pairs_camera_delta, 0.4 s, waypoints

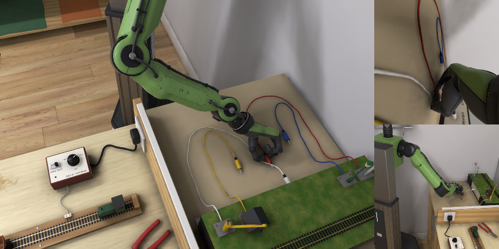R 242 107 959, 24 95 22, 92 -29 25, 3, tips 17 33 107, 18 57 108, 7 43 74, -10 41 66. Base. Camera 841, 7 -55 -83

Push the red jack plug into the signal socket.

position x=+0 y=+1 z=+1 rotation rx=+0.0 ry=+0.1 rz=+0.0 grip=-3 thumb thumb_x=+1 thumb_y=+8 thumb_z=-4 index index_x=+1 index_y=-7 index_z=-4 middle middle_x=+0 middle_y=+0 middle_z=-2 ring ring_x=+0 ring_y=+0 ring_z=-2
